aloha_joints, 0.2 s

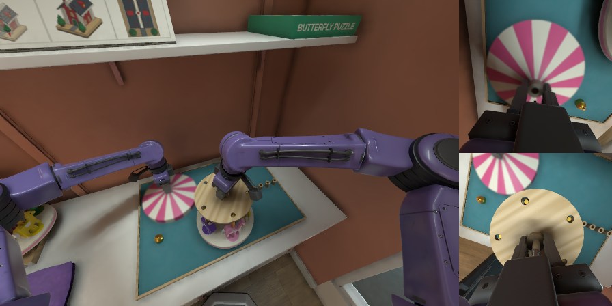R joints 116 25 79 111 -51 -83 54, 421 25 997, 14 19 -97, 81 -59 0, 33. L joints 107 54 62 98 -56 -89 4, 521 280 869, 0 0 -100, -89 -45 0, 32. Torso joints 705. Base. Camera 133 2 1428, 74 2 -67, 2 -100 0
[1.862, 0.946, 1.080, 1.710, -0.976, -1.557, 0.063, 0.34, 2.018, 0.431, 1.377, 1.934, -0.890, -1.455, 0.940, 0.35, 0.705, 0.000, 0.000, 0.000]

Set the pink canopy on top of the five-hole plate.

[1.860, 0.946, 1.081, 1.707, -0.977, -1.555, 0.060, 0.23, 1.985, 0.431, 1.374, 1.942, -0.931, -1.445, 0.950, 0.24, 0.705, 0.000, 0.000, 0.000]
